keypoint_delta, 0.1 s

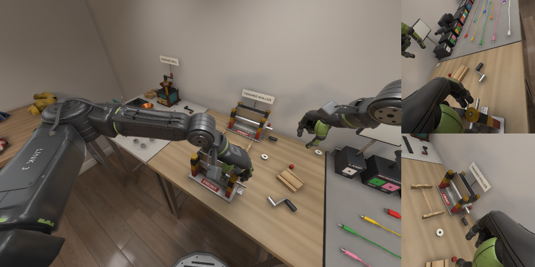R 339 318 323, 0 100 1, 0 -1 100, 22, tips 14 21 124, 15 72 125, 7 43 74, -10 40 66, -21 39 60. L 107 410 240, 0 100 0, -100 0 -5, 40, tips 15 -19 124, 24 -74 125, 6 -75 125, -10 -40 66, -21 -39 60. Base. Camera 552, 0 67 74, 100 0 0

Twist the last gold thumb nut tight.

R500500500500500504500500495t500499500i500500500m500500500r500500500l500500500 L500500500506500492495500508t500500500i500500500m501500500r500500500l500500500 B500500500
